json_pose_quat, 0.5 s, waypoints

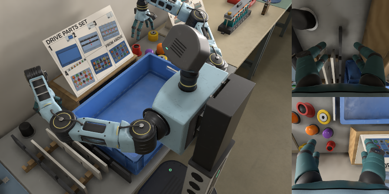R 546 -343 259, 0 0 -100, 0 100 0, 112, tips 19 -66 131, 19 66 131, -19 66 131, -19 -66 131. L 607 287 114, -1 0 -100, 0 -100 0, 65, tips 19 39 131, 19 -42 131, -19 -42 131, -19 41 131. Base. Camera -235 597 1021, 43 -53 -73, -78 -63 0
{"right": {"position": [0.546, -0.343, 0.259], "rotation": [0.001, 0.000, -1.000, 0.000], "gripper": 0.112, "thumb": [0.019, -0.066, 0.131], "index": [0.019, 0.066, 0.131], "middle": [-0.019, 0.066, 0.131], "ring": [-0.019, -0.066, 0.131]}, "left": {"position": [0.607, 0.287, 0.114], "rotation": [0.001, -1.000, -0.002, 0.006], "gripper": 0.065, "thumb": [0.019, 0.039, 0.131], "index": [0.019, -0.042, 0.131], "middle": [-0.019, -0.042, 0.131], "ring": [-0.019, 0.041, 0.131]}, "base": [0.000, 0.000, 0.000]}

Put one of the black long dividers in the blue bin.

{"left": {"position": [0.608, 0.285, 0.101], "rotation": [0.001, -1.000, -0.002, 0.002], "gripper": 0.031, "thumb": [0.019, 0.024, 0.131], "index": [0.019, -0.024, 0.132], "middle": [-0.019, -0.024, 0.132], "ring": [-0.019, 0.023, 0.132]}}
